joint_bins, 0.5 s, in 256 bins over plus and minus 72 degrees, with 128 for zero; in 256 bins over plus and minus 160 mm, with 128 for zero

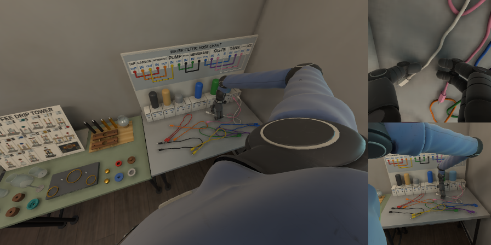R joints 54 73 -84 83 -60 -7 -69, 599 -728 10, 0 -1 -100, -97 23 0, 33, tips 0 -29 159, 15 27 160, -15 27 160. Torso joints 876. Base. Head -34 52. Camera 117 -54 905, 51 -35 -79, -57 -82 0

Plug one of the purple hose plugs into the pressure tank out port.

129 129 129 130 126 128 129 54 128 129 128 128 128 128 128 128 128 128 128 128 128 128 128
